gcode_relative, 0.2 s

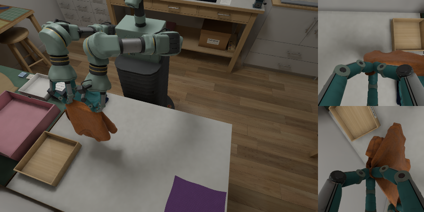R 654 -78 336, 47 7 -88, -47 86 -18, 2, tips 0 -9 143, 9 4 143, -7 3 142. L 656 56 336, 47 -7 -88, 41 -86 29, 2, tips 0 10 143, 6 1 141, -11 -2 143. Base. Camera 937 397 863, -56 -17 -81, -29 96 0

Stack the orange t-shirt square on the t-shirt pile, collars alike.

T1 G91 G1 X0.3 Y-1.4 Z-0.3 A0.0 B0.0 C0.0 S20.4
T2 G91 G1 X1.1 Y-1.6 Z-0.3 A0.0 B0.0 C0.0 S21.3
M100 (base) -17.1 -56.2 0.0
